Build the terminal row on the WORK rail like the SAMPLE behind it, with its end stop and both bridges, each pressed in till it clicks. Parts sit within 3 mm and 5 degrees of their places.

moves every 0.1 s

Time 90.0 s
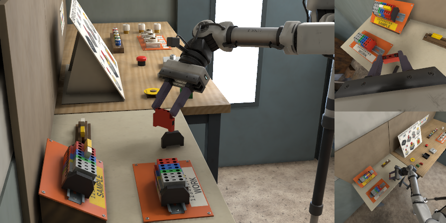C522 R500607515455563437418499557043e605559505

R501505470500469499500
R500506470500469499500e463502508
R500507470499469500500e464491511
R501508471499470500500e466484513
R502509471500472500500e470482514
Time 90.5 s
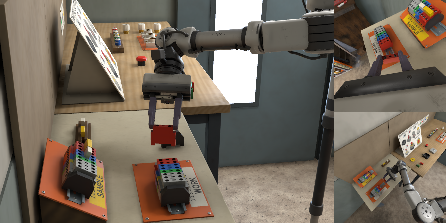C522 R500610501491563423401500511043e587557510

R503512470500477500500e476492511
R503514472500484500500e485502506
R502513478500491500500e494509501
R502510485
R501507492
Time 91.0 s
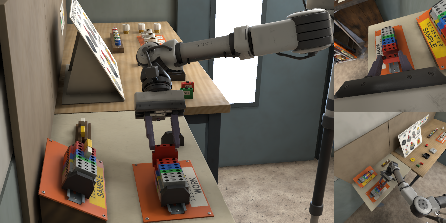C522 R501616488512563424401500485043e580557513

R501503496
hold
hold
R500500500
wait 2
R501502495
R501504491
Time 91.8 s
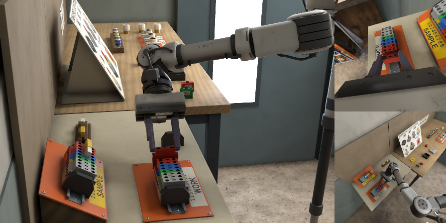C522 R501617487511563423401500485043e580558512

R502505490
R501504492501500500500
R501505495
R500506498
R500510499
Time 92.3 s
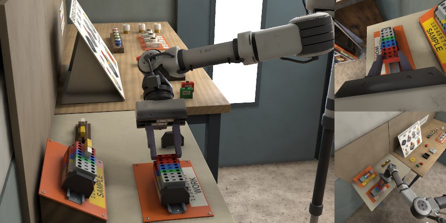C522 R502620483512564424401500485043e581559512

R500513499
R500516499500500500500
R500520499
R500520499
R500518499
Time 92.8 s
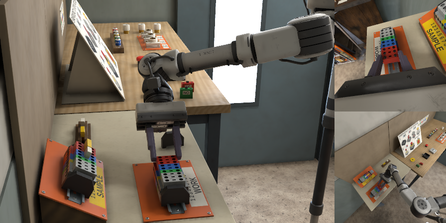C522 R502620483512561422401499485044e580560512

R500511499
R500504499
R500501500
R500499500
R500498500
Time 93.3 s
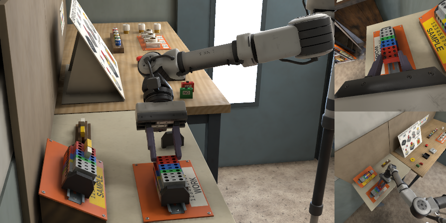C522 R502621483512563423401500485043e581560512

hold
hold
R500500500500500500500
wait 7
R500500500500500500512
hold
hold
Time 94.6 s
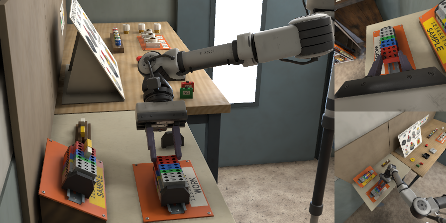C522 R501621483512563424401500485045e581560512

hold
hold
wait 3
R499494505
R498488513
R498485525500499500500e493488505
